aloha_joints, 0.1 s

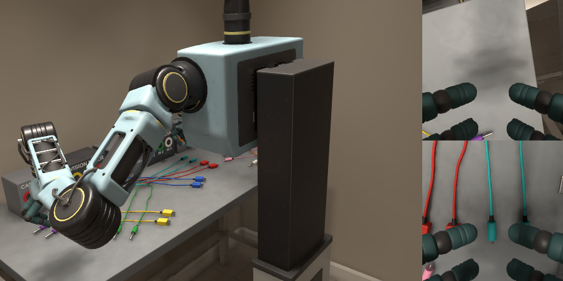R joints 45 33 -38 63 48 -90 11, 556 -329 72, 0 0 -100, 100 1 0, 24, tips 19 -20 109, 19 20 109, -19 20 109, -19 -20 109. L joints -18 50 14 126 54 -105 -85, 334 369 136, 0 0 -100, 26 97 -1, 24, tips 19 20 109, 19 -20 109, -19 -20 109, -19 20 109. Torso joints 836. Base. Camera -527 779 641, 62 -71 -33, -77 -64 -4
[-0.312, 0.877, 0.239, 2.207, 0.951, -1.834, -1.478, 0.22, 0.019, 0.020, 0.109, 0.019, -0.020, 0.109, -0.019, -0.020, 0.109, -0.019, 0.020, 0.109, 0.777, 0.581, -0.661, 1.096, 0.838, -1.578, 0.200, 0.21, 0.019, -0.020, 0.109, 0.019, 0.020, 0.109, -0.019, 0.020, 0.109, -0.019, -0.020, 0.109, 0.836, 0.000, 0.000, 0.000]

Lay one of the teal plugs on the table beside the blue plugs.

[-0.313, 0.877, 0.240, 2.207, 0.951, -1.834, -1.478, 0.21, 0.019, 0.020, 0.109, 0.019, -0.020, 0.109, -0.019, -0.020, 0.109, -0.019, 0.020, 0.109, 0.751, 0.534, -0.680, 0.966, 0.812, -1.456, 0.144, 0.21, 0.019, -0.020, 0.109, 0.019, 0.020, 0.109, -0.019, 0.020, 0.109, -0.019, -0.020, 0.109, 0.836, 0.000, 0.000, 0.000]
